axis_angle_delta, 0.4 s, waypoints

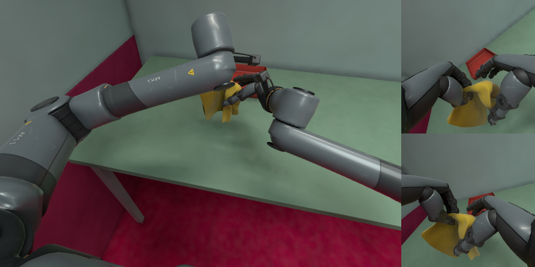R 615 24 185, 24 79 -57, 97 -24 7, 92, tips 16 -7 123, 29 101 125, 6 101 125, -18 102 121. L 625 61 208, 13 0 -99, -99 -1 -13, 1, tips 16 -39 122, 24 -55 124, 6 -57 125, -13 -51 121. Base. Head 13 49. Camera 127 17 533, 64 14 -75, 22 -98 0

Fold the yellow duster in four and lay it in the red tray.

right position: 0.1 -0.1 0.0; rotation: -0.01 0.01 1.00 1.4; gripper: 5.7; thumb: 0.0 1.9 0.0; index: -0.2 -2.0 0.0; middle: 0.0 -2.0 0.0; ring: 0.2 -2.0 0.0
left position: 0.0 0.0 0.0; gripper: 0.0; thumb: 0.3 -1.4 -0.5; index: -0.1 1.0 -0.4; middle: 0.0 0.5 -0.2; ring: 0.0 0.0 0.0
base: 0.0 0.0 0.0
head: 0.4 0.0
